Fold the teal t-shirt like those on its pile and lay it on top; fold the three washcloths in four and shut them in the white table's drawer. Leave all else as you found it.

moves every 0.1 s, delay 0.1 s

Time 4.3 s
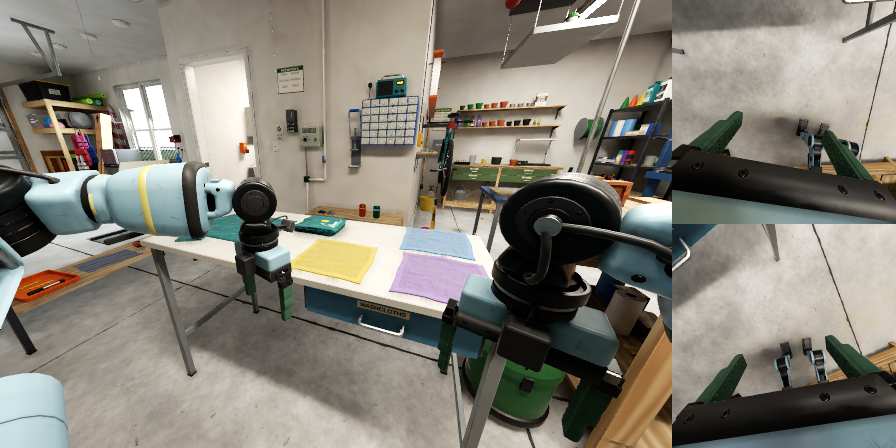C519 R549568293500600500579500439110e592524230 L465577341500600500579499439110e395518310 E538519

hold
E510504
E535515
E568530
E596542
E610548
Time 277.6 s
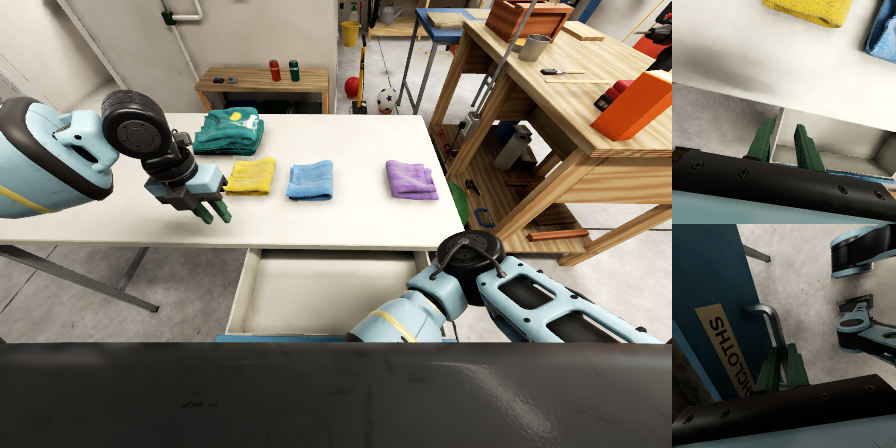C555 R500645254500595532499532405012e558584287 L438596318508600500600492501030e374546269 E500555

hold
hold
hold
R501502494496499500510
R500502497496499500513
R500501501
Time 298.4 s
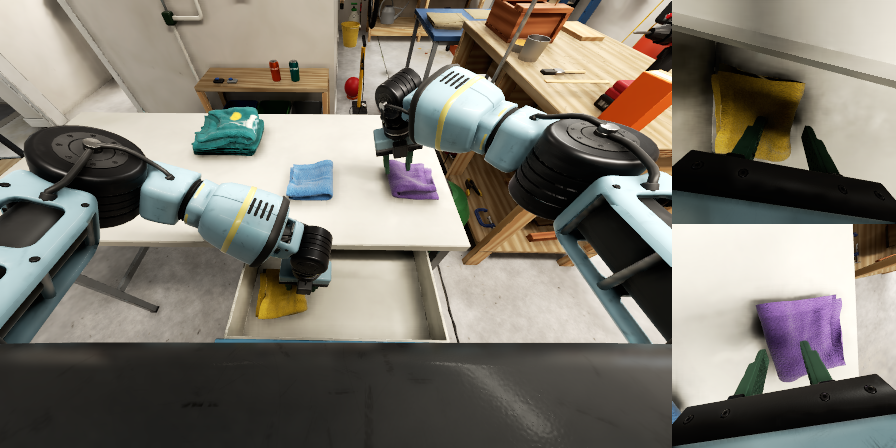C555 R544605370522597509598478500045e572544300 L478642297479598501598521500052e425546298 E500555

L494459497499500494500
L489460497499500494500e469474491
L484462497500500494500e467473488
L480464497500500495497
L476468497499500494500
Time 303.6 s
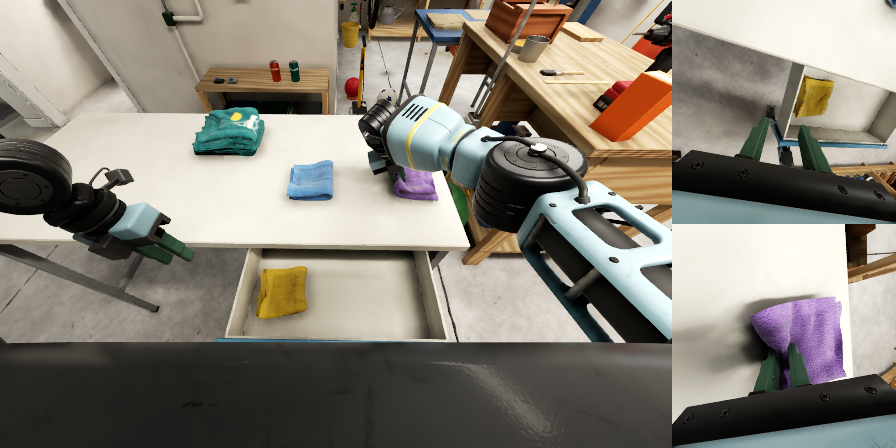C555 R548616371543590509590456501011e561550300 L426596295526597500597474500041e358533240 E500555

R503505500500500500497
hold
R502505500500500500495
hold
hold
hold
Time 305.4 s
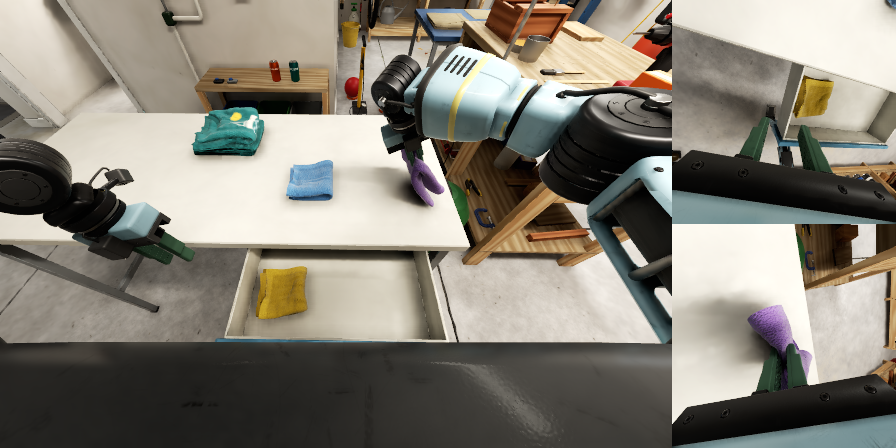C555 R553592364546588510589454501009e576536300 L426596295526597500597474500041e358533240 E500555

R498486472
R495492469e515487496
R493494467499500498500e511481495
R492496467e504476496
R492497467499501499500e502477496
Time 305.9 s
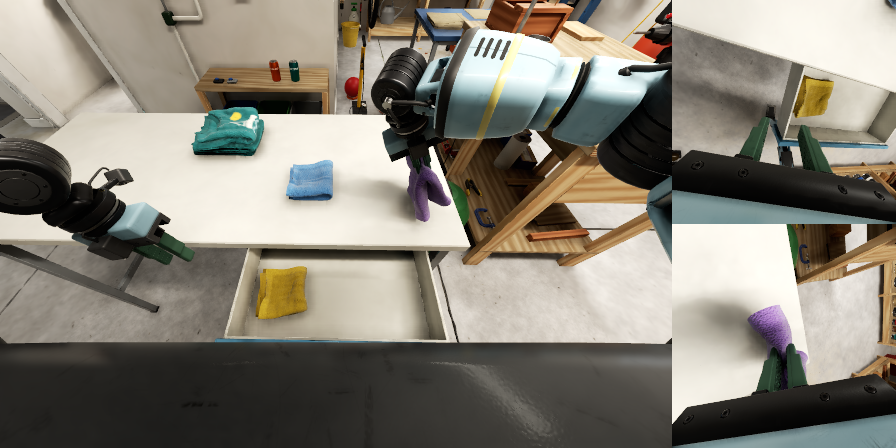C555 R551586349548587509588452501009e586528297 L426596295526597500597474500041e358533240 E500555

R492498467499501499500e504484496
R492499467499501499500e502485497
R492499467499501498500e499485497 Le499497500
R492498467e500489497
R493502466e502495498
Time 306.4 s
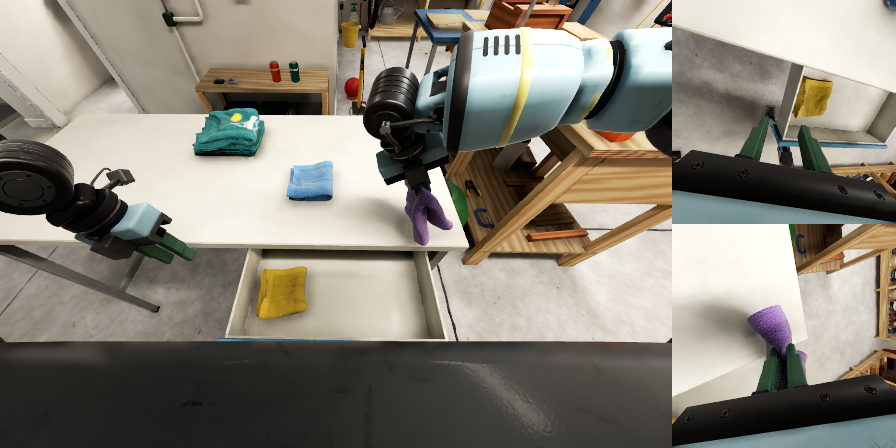C555 R547585329550586508587450500009e587518295 L426596296526597500597474500041e358533240 E500555

R494501468499501499500e498488497
R494501468499501498500e493483497
R494504466
R494503467499501499500
R494505467498501499500
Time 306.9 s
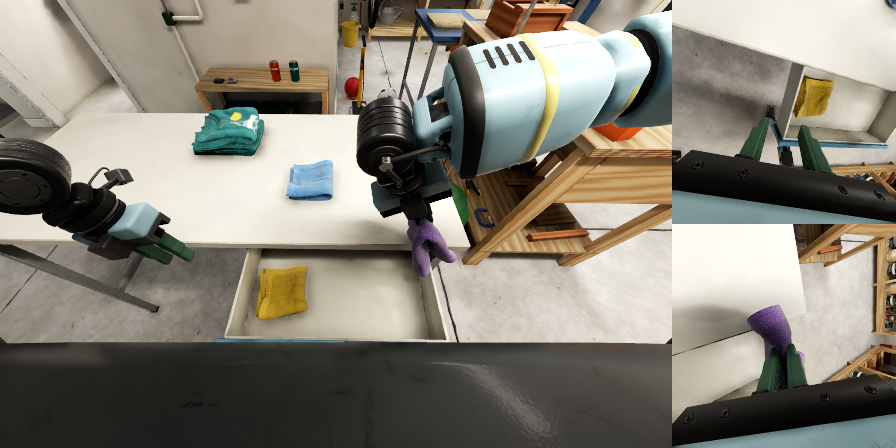C555 R543586311551586507586449500009e586512294 L426596295526597500597474500041e358533240 E500555

R494507468499500498500
R495513472500500498500
R496518476500500498500
R498519484499500498500e489507505
R499516491
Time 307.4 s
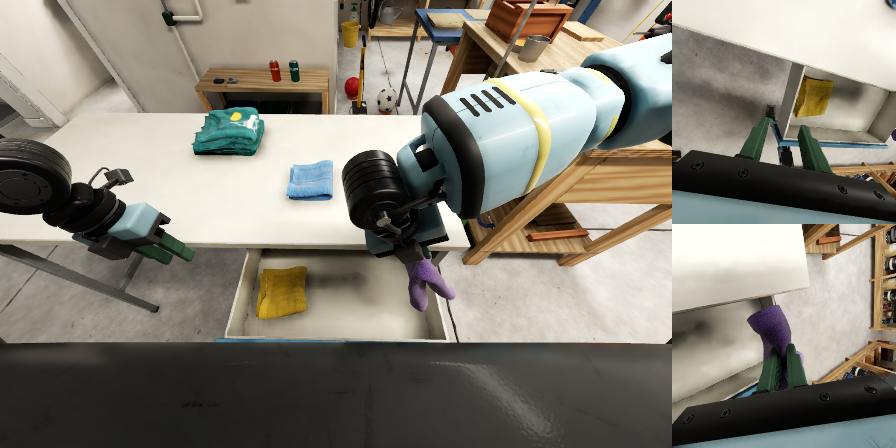C555 R541592295553584506584446501009e583515295 L426596295526597500597474500041e358533240 E500555

R499509496
R500503499500500499500
hold
hold
hold
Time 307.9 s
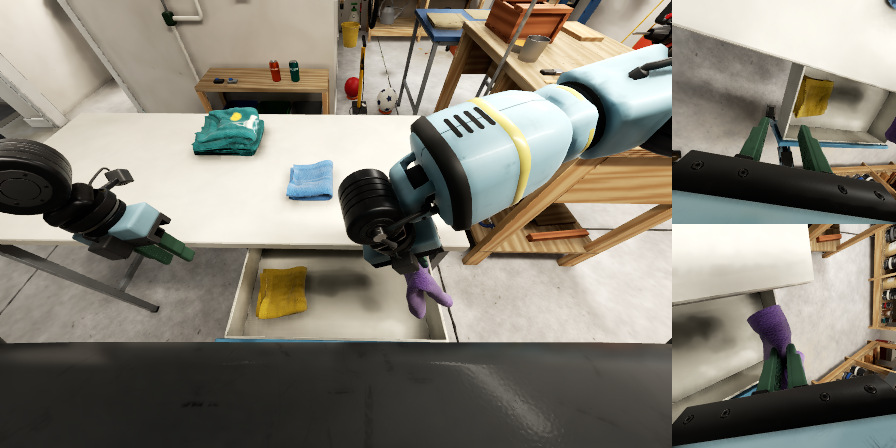C555 R540596294554584505584446501009e580517297 L426596295526597500597474500041e358533240 E500555

hold
hold
hold
hold
hold
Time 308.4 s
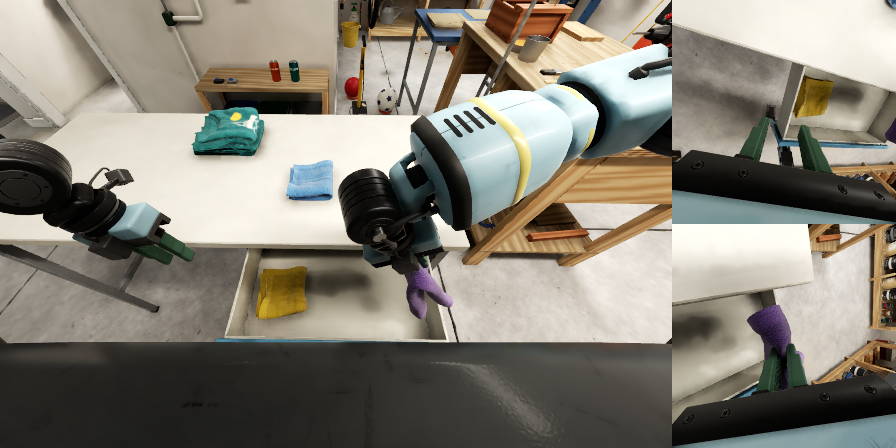C555 R540596294554584505584446501009e580517297 L426596295526597500597474500041e358533240 E500555

hold
hold
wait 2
R499504500
R498508500
R497513501
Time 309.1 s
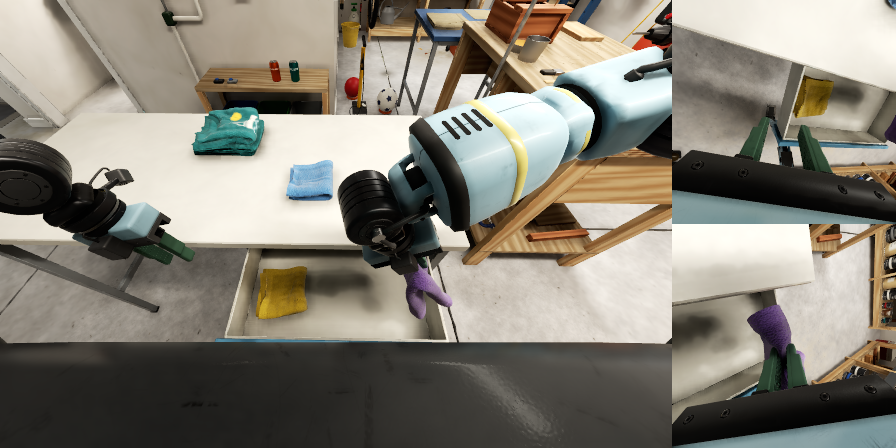C555 R540597294554584505584446501009e580517297 L426596295526597500597474500041e358533240 E500555

R497517502
R498519502
R499519502
R500518502
R501518502500500499500
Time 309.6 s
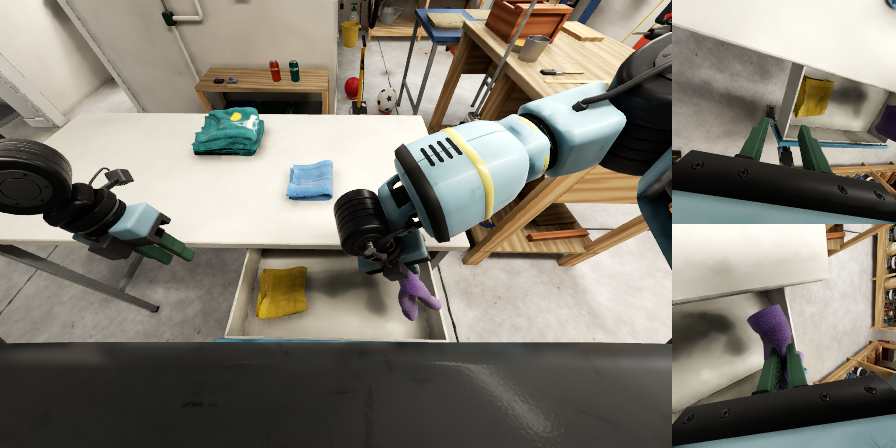C555 R539606295554584505584446501009e577523299 L426596295526597500597474500041e358533240 E500555

R505517502500501497500
R509516502500501496500
R510515502499501494500
R508514502499500492500
R499512502500500491500
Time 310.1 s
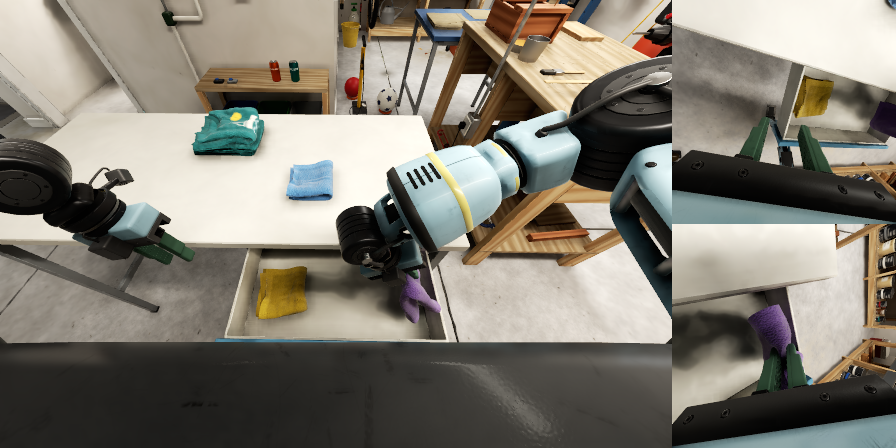C555 R543616296560580504580440500009e575530300 L426596295526597500597474500041e358533240 E500555

R490509501500500491500
R485508501500500493500
R484508501500500494500
R484508501500500496500
R484508501499500497500
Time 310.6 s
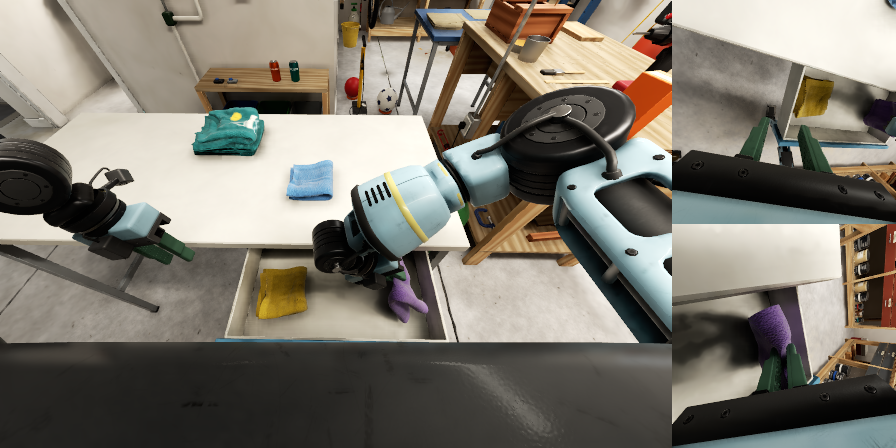C555 R537621297570571503571430500009e562537301 L426596295526597500597474500041e358533240 E500555

R485509501499501498500
R485510501
R485511501
R485512501500500500500
R486514501500500502500
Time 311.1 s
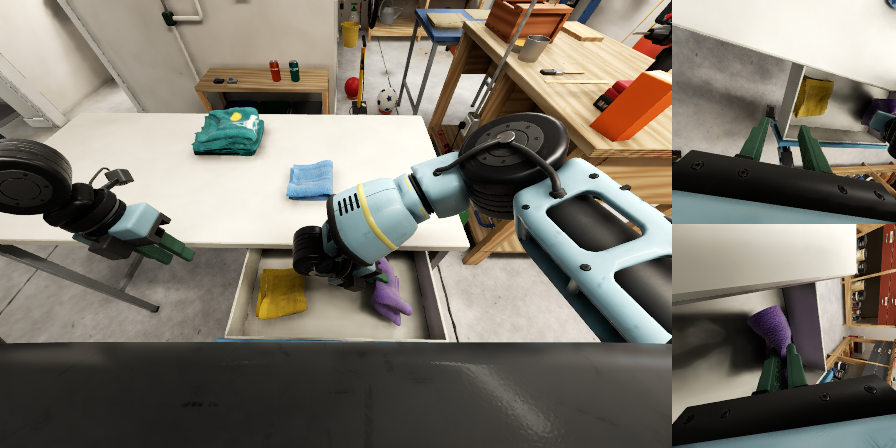C555 R528627297571570502570429500009e553543300 L426596295526597500597474500041e358533240 E500555

R487515500500500504500e491507498
R488515501500500505500
R489516501500500505500
R491518501500500506500
R492519501500500507500
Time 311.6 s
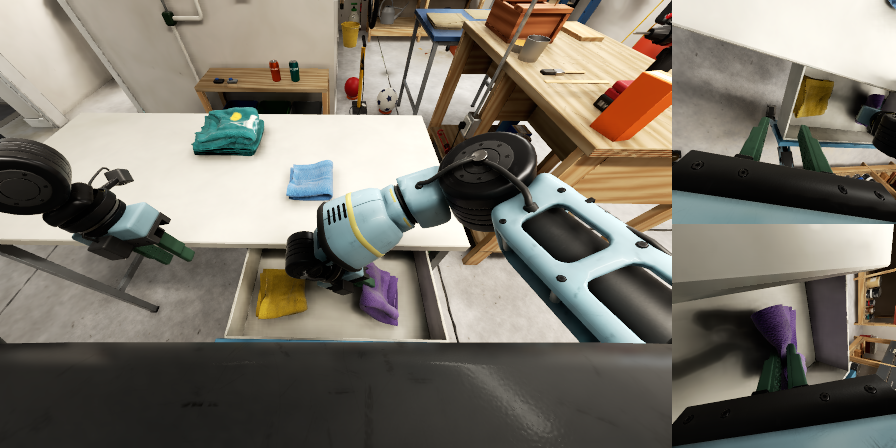C555 R522634298566575502575434500009e548548299 L426596295526597500597474500041e358533240 E500555

R495520500500500508500
R497519500501500509500
R499516500500500507500
R499511500500500505500
R499506500500500504500
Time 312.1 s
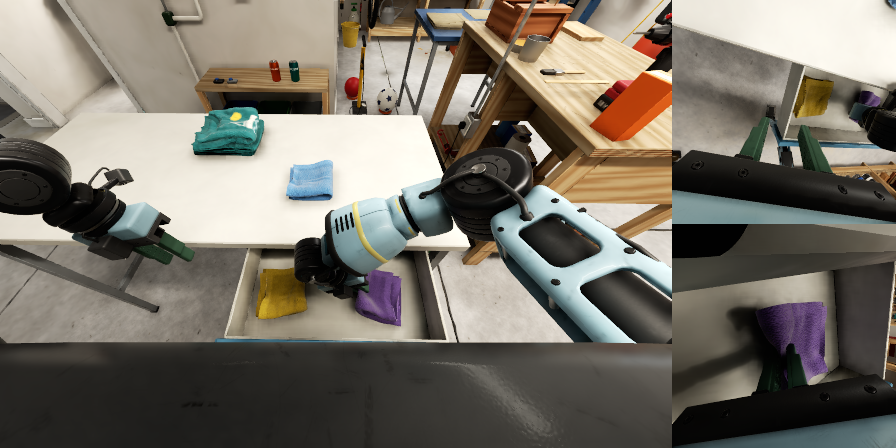C555 R519645298555583502583445500009e551553298 L426596295526597500597474500041e358533240 E500555

hold
hold
R502500500500499501500
R505501500500498502500
R508502500500497502500
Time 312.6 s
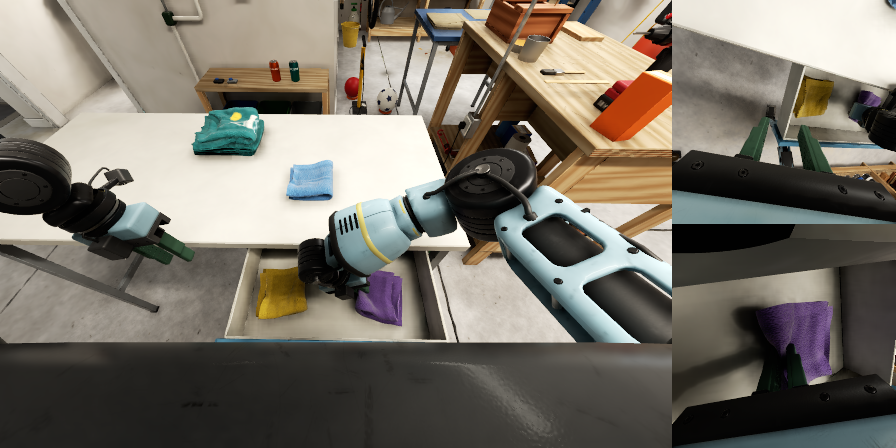C555 R520646298553585502585447501009e553554299 L426596295526597500597474500041e358533240 E500555

R509502500500496502500
R509501500500496503500
R510501500500496503500
R511501500500496502500
R510501499499497502500
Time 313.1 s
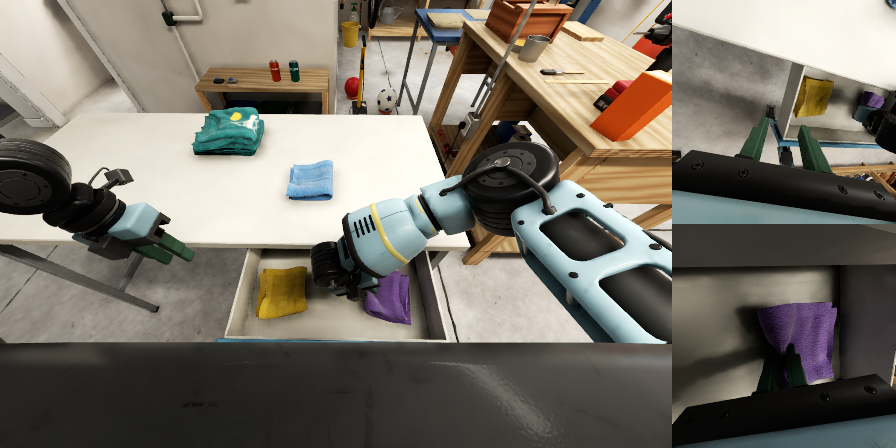C555 R525646298549587506587450507009e558552299 L426596295526597500597474500041e358533240 E500555

R510501500499498502500
R510501500500498502500
R508501500500498501500
R505501500
R503501500500499501500
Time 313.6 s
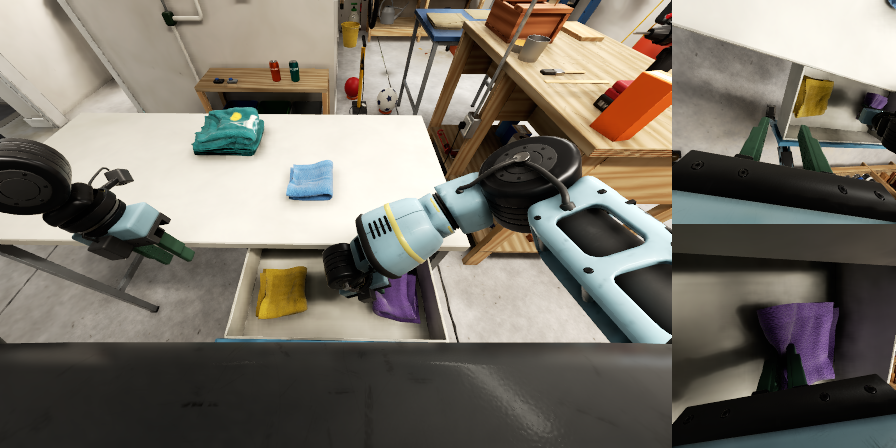C555 R530646298547588508587452511009e563550300 L426596295526597500597474500041e358533240 E500555

hold
hold
hold
R499500500499501505510
R499501500498502510519
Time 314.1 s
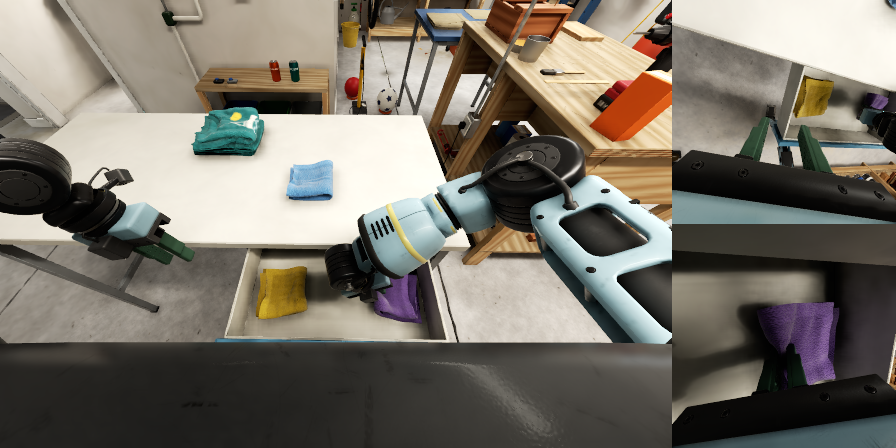C555 R530646298546588508588453511009e564550300 L426596295526597500597474500041e358533240 E500555

R498502501498502513500
R498502501499502514512
R498501500499502512500
R498501500499502510510
R499501500499503508500
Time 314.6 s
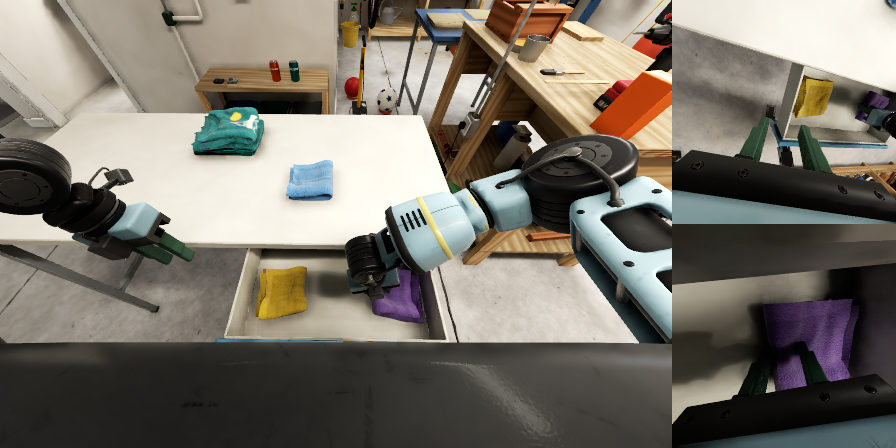C555 R529647298525597504596474508045e577549299 L426596295526597500597474500041e358533240 E500555

R499500499500503506507
R499500500500502504500
R498499500500502503500
R499493499499502503500
R499485498499502503500
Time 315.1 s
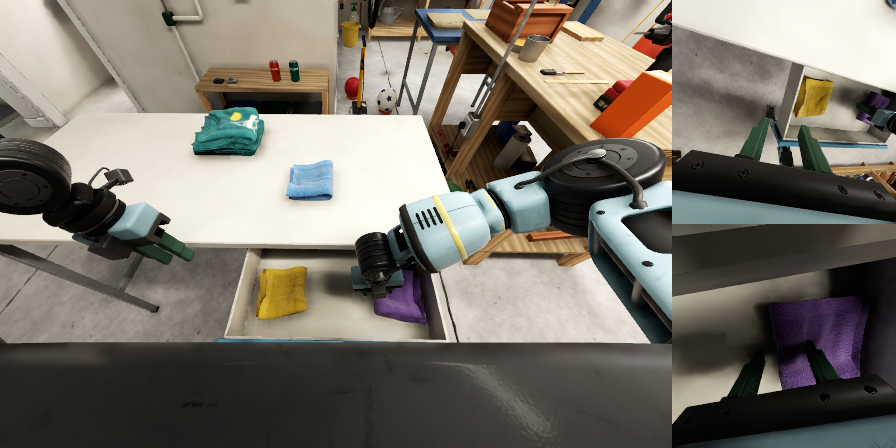C555 R528647298516599502599484504055e583549298 L426596295526597500597474500041e358533240 E500555

R499476499499502503500
R499470499499502504500e512479498
R497467499499502504500
R496466500500501504497
R494467500500500504500
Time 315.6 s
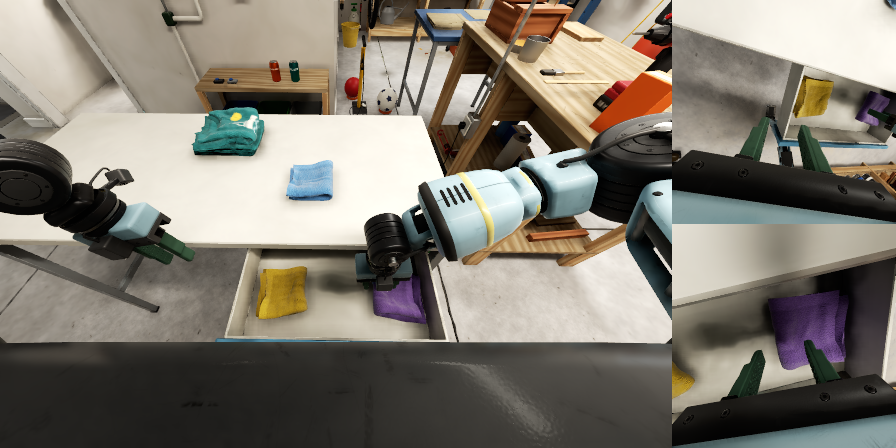C555 R527632297509600500600491500055e589541297 L426596295526597500597474500041e358533240 E500555

R492469500500500504500
R492475500501500503500
R494482500
R497491500
R498497500
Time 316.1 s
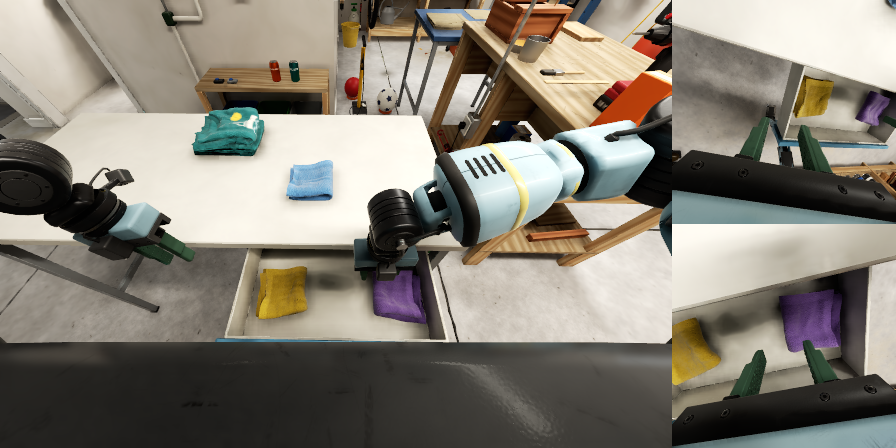C555 R524618297504600502600496500052e592533296 L426596295526597500597474500041e358533240 E500555

hold
hold
R498493506501500501500
R495484513501500502497
R491476522501500503500e499487499
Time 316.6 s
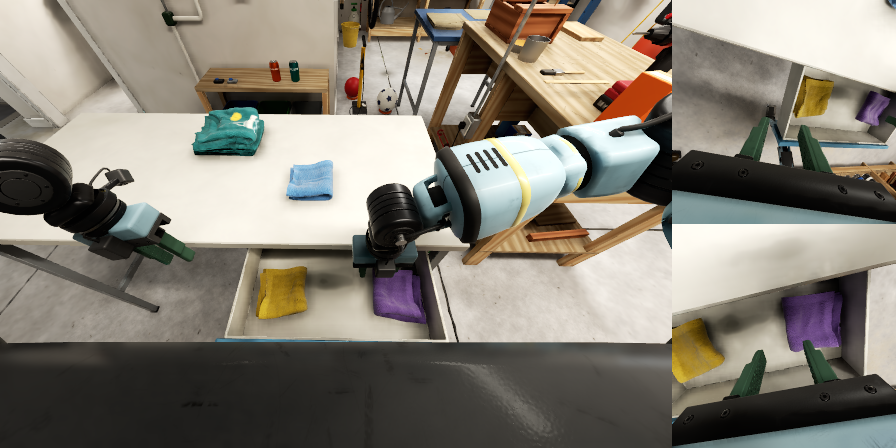C555 R523617298503600502600497501052e592532296 L426596295526597500597474500041e358533240 E500555

R487474530501500504500e496487500
R483479536501500505500e494492501
R481487540502500505500
R480493542502500504500
R479496541501500504497
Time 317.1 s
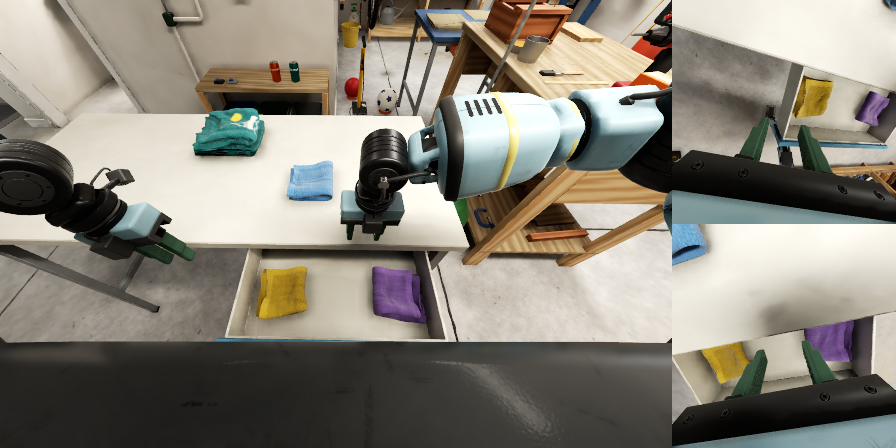C555 R514605317495600504600505500049e589528296 L426596296526597500597474500041e358533240 E500555

R478494542502500505500
R479496542502500504500
R479496542502500504500 L500500500
R480497542502500504500
R482498543502501504500
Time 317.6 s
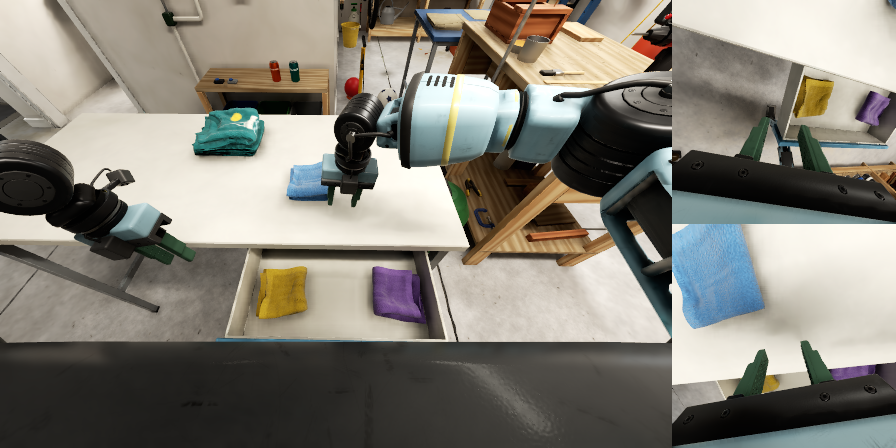C555 R504603338488599506599512501046e577533300 L426596296526597500597474500041e358533240 E500555

R484500543502501504500
R486502542502500504500
R488506540502500504500
R491508534502500504500
R494507527502500503500
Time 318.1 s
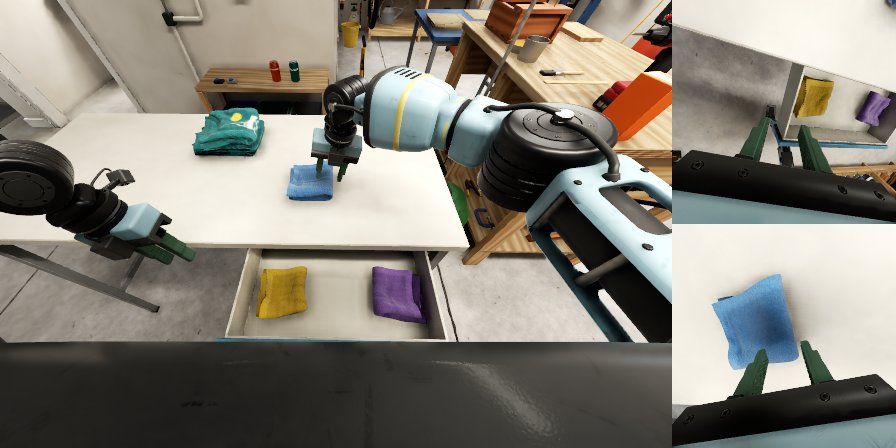C555 R495604363480598509598520500046e559540301 L426596296526597500597474500041e358533240 E500555

R497505516
R498502506
hold
hold
R501508500501501501495
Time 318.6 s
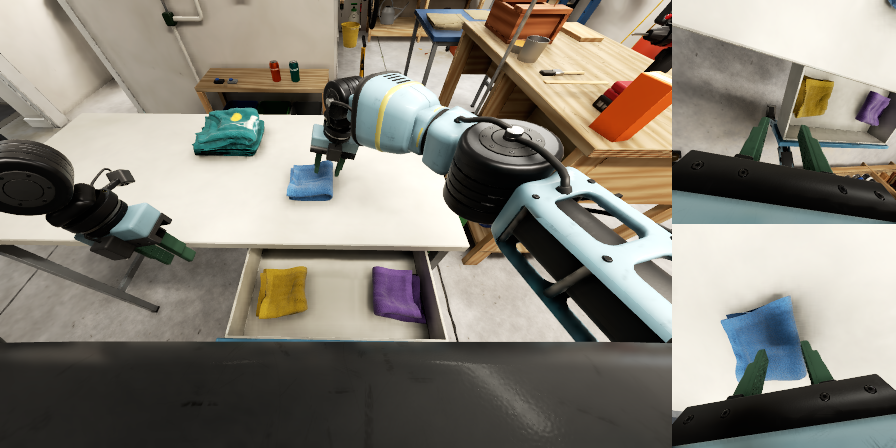C555 R493605368478597510597522501046e548544299 L426596296526597500597474500041e358533240 E500555

R501515500500501502500
R501518500500500502500
R500516500500500501505
R500513500500500499500
R499509500500500498500
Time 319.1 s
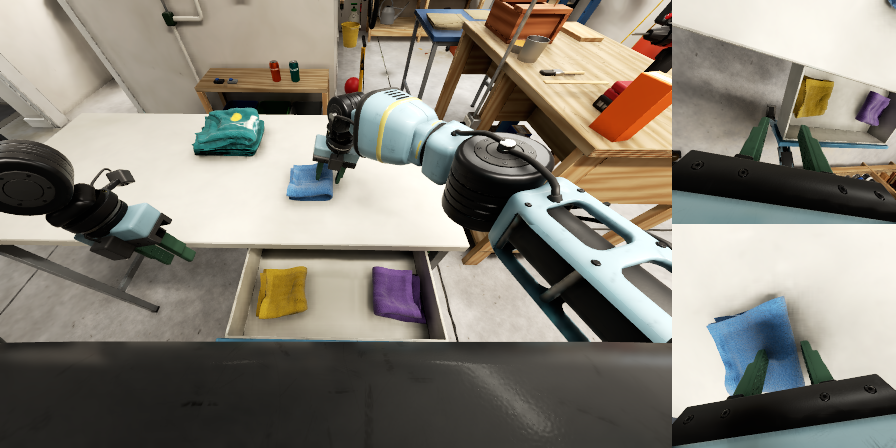C555 R494612368476596510597524500046e549548299 L426596296526597500597474500041e358533240 E500555

R498505499500500498500
R500501500
hold
hold
R498503500
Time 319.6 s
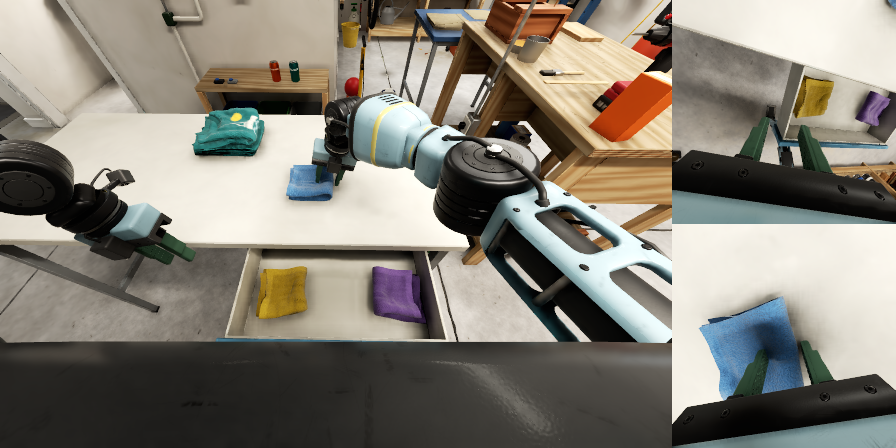C555 R493615368478597510598522500046e546549298 L426596296526597500597474500041e358533240 E500555

R496505500
R497506500
R499506500
hold
hold
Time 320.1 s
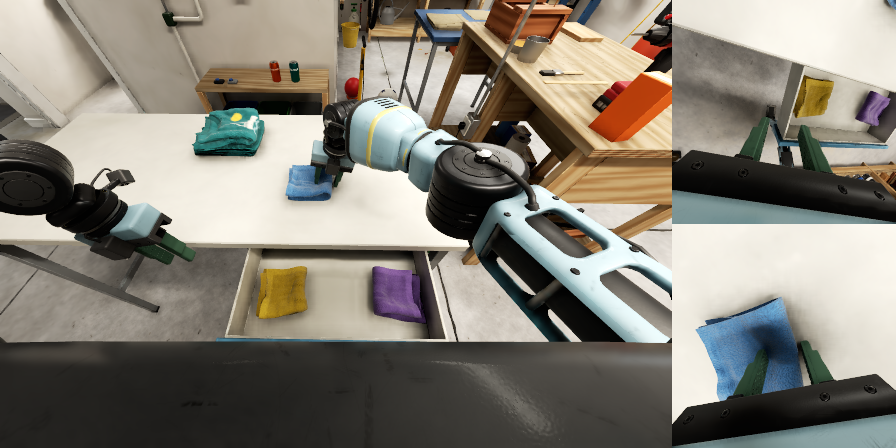C555 R492616369478597511597522500046e543550298 L426596296526597500597474500041e358533240 E500555

hold
R498505500500500502493
R496505500500500504487
R495504500500500505500
R495504500500500506490
R494505499500500507490
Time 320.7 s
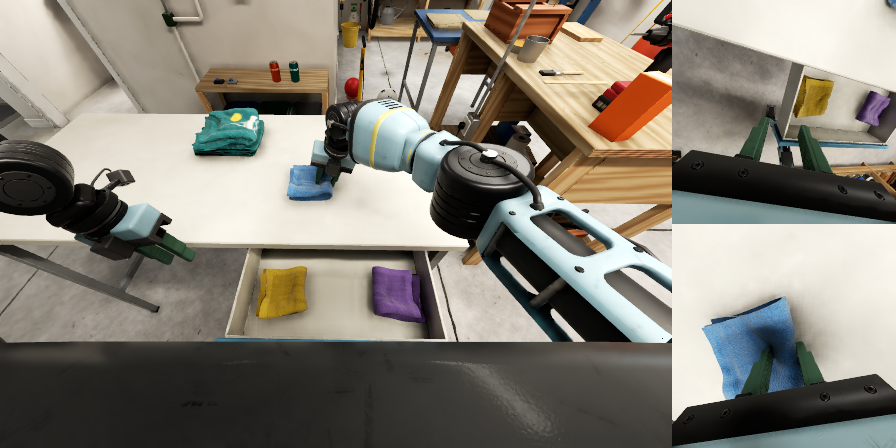C555 R491616369473596511596528500027e545551298 L426596296526597500597474500041e358533240 E500555

R496504499500500507495
R495504499499500509500
R495504500499500511490
R495505499500499508490
R497505499500499503493
